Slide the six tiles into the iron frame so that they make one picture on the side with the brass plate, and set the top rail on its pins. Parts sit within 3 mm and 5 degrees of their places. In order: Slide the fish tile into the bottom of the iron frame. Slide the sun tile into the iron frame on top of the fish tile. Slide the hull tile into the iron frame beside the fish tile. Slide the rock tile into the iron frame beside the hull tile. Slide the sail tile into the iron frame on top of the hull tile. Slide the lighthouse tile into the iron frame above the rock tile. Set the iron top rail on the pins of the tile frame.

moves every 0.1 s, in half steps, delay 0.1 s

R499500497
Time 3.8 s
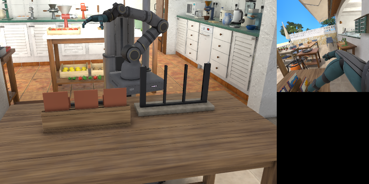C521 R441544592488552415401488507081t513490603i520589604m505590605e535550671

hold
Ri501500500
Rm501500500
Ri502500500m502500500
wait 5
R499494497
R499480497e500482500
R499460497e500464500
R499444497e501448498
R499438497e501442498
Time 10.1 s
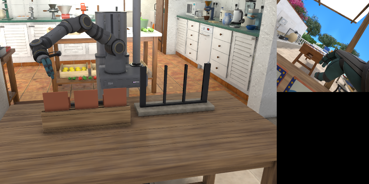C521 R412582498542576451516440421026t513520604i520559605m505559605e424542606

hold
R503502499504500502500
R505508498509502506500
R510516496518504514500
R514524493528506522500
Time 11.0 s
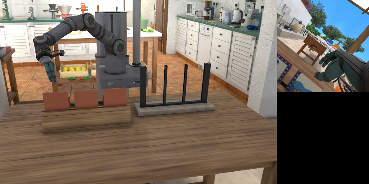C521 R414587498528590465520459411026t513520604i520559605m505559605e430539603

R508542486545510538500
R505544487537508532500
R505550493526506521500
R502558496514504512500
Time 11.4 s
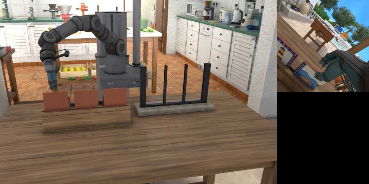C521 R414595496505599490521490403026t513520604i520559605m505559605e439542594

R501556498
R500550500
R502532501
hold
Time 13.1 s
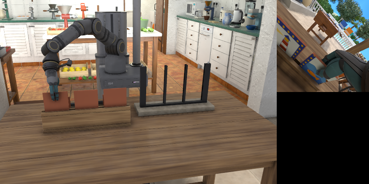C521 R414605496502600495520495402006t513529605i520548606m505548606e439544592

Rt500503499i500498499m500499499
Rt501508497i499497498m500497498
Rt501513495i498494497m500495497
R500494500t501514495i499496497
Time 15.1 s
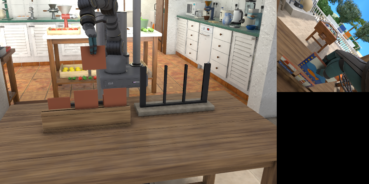C521 R457559512501600494519494402003t514530604i520547606m506546605e460519615

R663486562
R663490562
R663492562
R660496563
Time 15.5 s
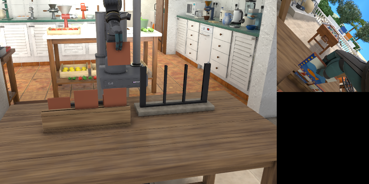C521 R482557522501600494520494402003t514530604i520547606m506546605e465516626

R660496563
R663498562
R663498562
R663498562
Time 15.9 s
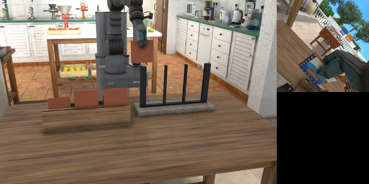C521 R511557533501600495520495402003t514530604i520547606m506546605e469515631

R663498562
R660500563
R660500563
R660504563
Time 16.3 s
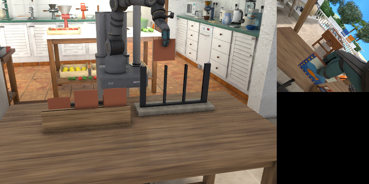C521 R533557541501600495520495402003t514530604i520547606m506546605e472516628

R663506562501498498500
R655510559
R642510555
R615508547
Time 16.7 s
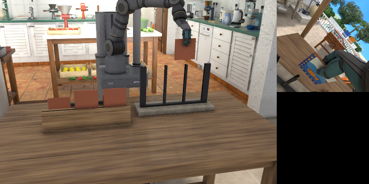C521 R561558552501600495520495402003t514530604i520547606m506546605e486521620

R583504534
R550502520
R525498508
R509498504500500500500t500511496i499493497m499496498
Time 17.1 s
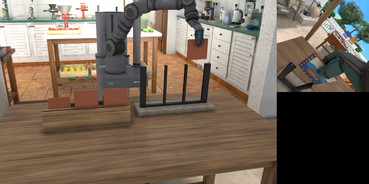C521 R572559556501600495520495402003t514530604i520547606m506546605e493525618

hold
R498498499
hold
R496498498
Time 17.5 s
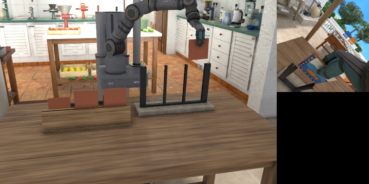C521 R573559557501600495520495402003t513530604i520546605m505546605e495526618

R496506500500500504500
R493512501501500509500
R493520501500500511500
R496524500
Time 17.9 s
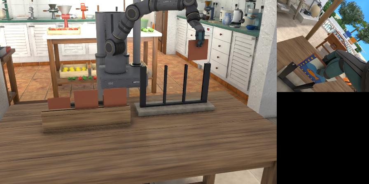C521 R573560557498600495520496402003t513530604i520546605m505546605e495527618

R496528498
R498528499
R498526499
R498524499
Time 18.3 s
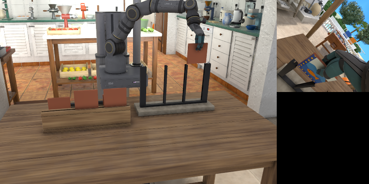C521 R573566557496600495520496402003t513530604i520546605m505546605e495527618

R496516498
hold
R496502498
hold
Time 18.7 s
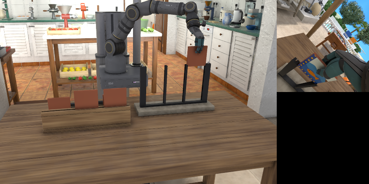C521 R572568557496600495520496402003t513530604i520546605m505546605e495527618

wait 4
R496496498
hold
hold
R496508498
R498524499
R498554499
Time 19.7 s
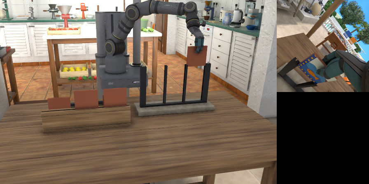C521 R572568557496600495520496402003t513530604i520546605m505546605e495526618

R498580499
R497600501
R497612501
R498616499
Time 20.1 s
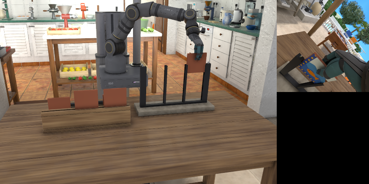C521 R572581557496600495520496402003t513530604i520546605m505546605e496527618

R496620498
R496618498
R497616501
R498604499
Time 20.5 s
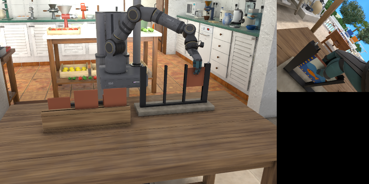C521 R572597557496600495520496402003t513530604i520546605m505546605e498529616

R498588499
R498564499
R497544501
hold
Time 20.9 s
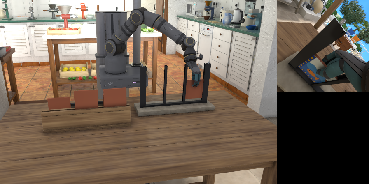C521 R572613557496600495520496402003t513530604i520546605m505546605e502533615

R498508499
hold
hold
hold
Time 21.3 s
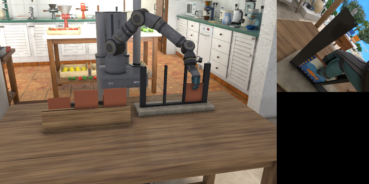C521 R572616557496600495520496402003t513530604i520546605m505546605e503534615

R498494499t501506498i499497499m500498499
R498486499t501500500i500500501m500499500
R498470499t500499500i500501500m500501500
R498450499t500498500i500501500m500502500
R498418499494500498500t500498500i500502499m500503500
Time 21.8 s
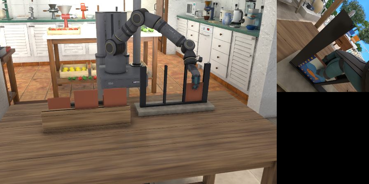C521 R572613557496600495520496402007t513528604i520547606m505547605e502533615

R497388501488500497500t500498500i500503500m500503500
R497358503478500495500t500492500i500510500m500509500
R494342504468500493500t500493500i500510500m500509500
R478338500460498492500
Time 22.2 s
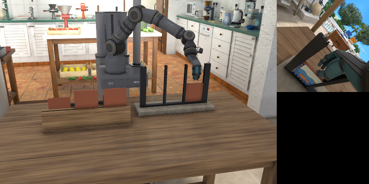C521 R572596557498599488520489403018t513523604i520554606m505554605e497527620

R457348495455496495500
R419378486455492499500
R384412478460488503500
R356452472471486508500
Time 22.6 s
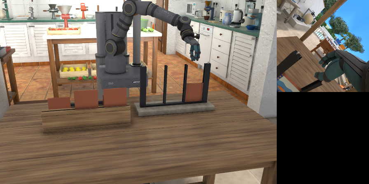C521 R565573555501594465522466409026t513520604i520559605m505559605e485519629

R339478467480484511500
R333494464491484516500
R329500463498486516500
R328500462504490512500
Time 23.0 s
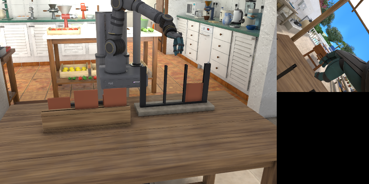C521 R544569551500589455531457415026t513520604i520559605m505559605e472515636

R328500460508496507500
R326500460515500495500
R327500458520506482500
R325504457524510467500
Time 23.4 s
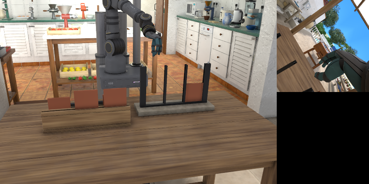C521 R518569545497591458537462415026t513520604i520559605m505559605e459514645

R325506457524514456500
R325516459523516449500e375538490
R323530458520518446500e356556482
R324546461515518448500
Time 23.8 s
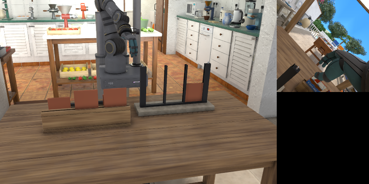C521 R488570539517594470522466408026t513520604i520559605m505559605e439519646

R328558460509516456500
R333566464499512470500
R337570466488508487500
R339570467480508502500
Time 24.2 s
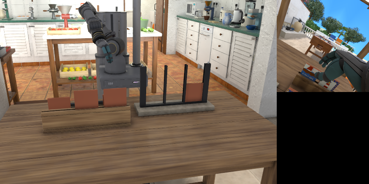C521 R462577533537588471507466406026t513520604i520559605m505559605e418534645

R342568468474510515500
R345566467471514525500
R349564469470516531500
R359560471472518532500
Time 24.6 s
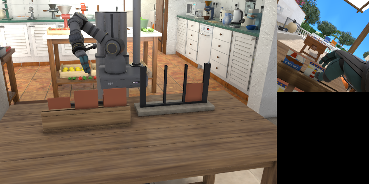C521 R437588528529586457505454411026t513520604i520559605m505559605e408546646

R376552475475518531500
R406542481479516526500
R434528486484514519500
R463516491
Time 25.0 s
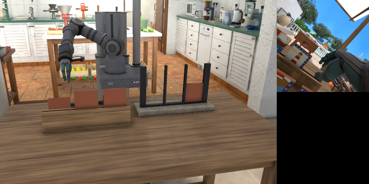C521 R419595524513583445505444417026t513520604i520559605m505559605e405551646

hold
hold
hold
hold
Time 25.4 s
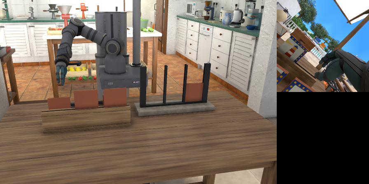C521 R414597523507581441505441420026t513520604i520559605m505559605e405551645

hold
hold
R503500499
R504500500
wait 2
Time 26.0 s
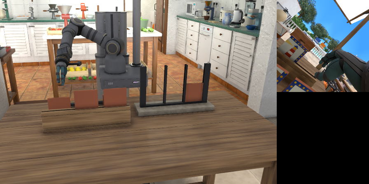C521 R414597523507581441505441419026t513520604i520559605m505559605e406550645

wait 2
R499504497506498502500
R498508495512498503500
R495516491524496503500
R492522488535494505500
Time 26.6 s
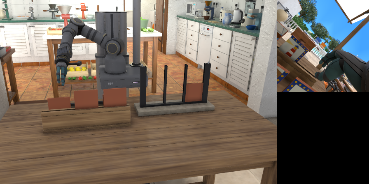C521 R414598523507583444506444418026t513520604i520559605m505559605e406550644

R491530485545490507500
R487536484551490508500
R487540484553488508500
R488542482552490510500e506508427
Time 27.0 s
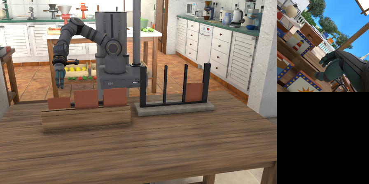C521 R413603521506592462511461409026t513520604i520559605m505559605e406549638

R490542483547490511500e508510428
R491546485541492510500
R493552491527494507500
R496560494517496505500
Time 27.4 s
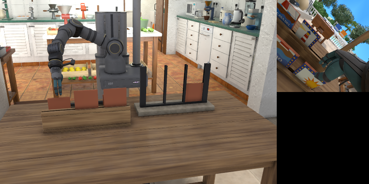C521 R410611520503599490518490402026t513520604i520559605m505559605e407552625

R499558497
R501550498
R500532500
hold
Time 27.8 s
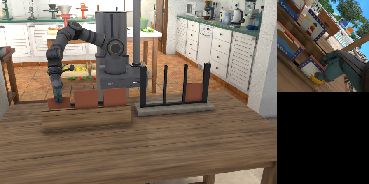C521 R410619519501600495520495402026t513520604i520559605m505559605e407554622

R500506500
hold
hold
hold
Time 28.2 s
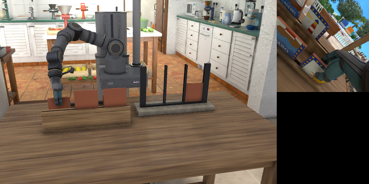C521 R410621520501600495520495402026t513520604i520559605m505559605e407555622

Rt500505500i500495500m501495500
hold
Rt500505500i500495500m500495500
Rt500504500i500495500m500495500
Rt500504500i500495500m500495500
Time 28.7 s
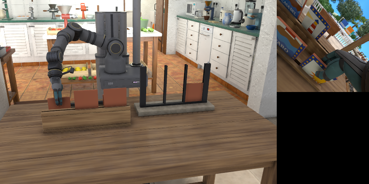C521 R410621520501600495520495402016t513525604i520554605m505553605e407555622

Rt500504500i500494500m500495500
Rt500504500i500494500m500495500
Rt500504500i499494500m500495500
Rt500501500i499494500m500494500
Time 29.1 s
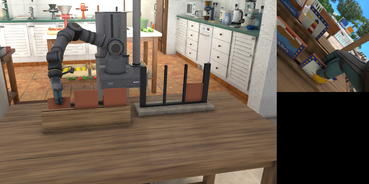C521 R410621519501600495520495402007t513529604i521548606m506548606e407555622

Rt500503499i499498499m500499499
Rt501509497i499497498m499498498
Rt501514495i499495497m499496497
R501494498t501514495i499496497
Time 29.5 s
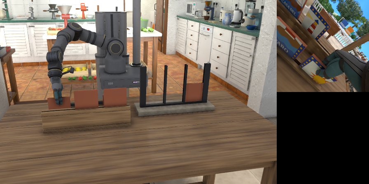C521 R410621519501600495520495402004t513529605i520545606m505546605e407555622

R501480498
R501458498i499495497
R500432500t501512496
R502400501
